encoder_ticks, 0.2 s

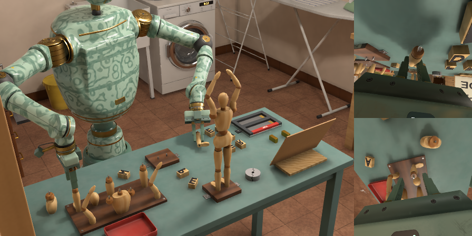R joints 98 72 -110 88 -114 86 -82, 455 -487 145, 1 0 -100, -95 31 -1, 49. L joints 68 45 -100 101 46 -32 43, 503 121 42, 46 -49 -74, 73 68 1, 21. Torso joints 363. Base. Camera 1588 -1140 1049, -61 63 -48, 74 67 -4
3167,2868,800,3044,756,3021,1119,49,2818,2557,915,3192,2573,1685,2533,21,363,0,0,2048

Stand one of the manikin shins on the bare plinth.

3163,2866,799,3042,757,3017,1120,49,2872,2575,897,3238,2614,1656,2546,7,365,0,0,2048
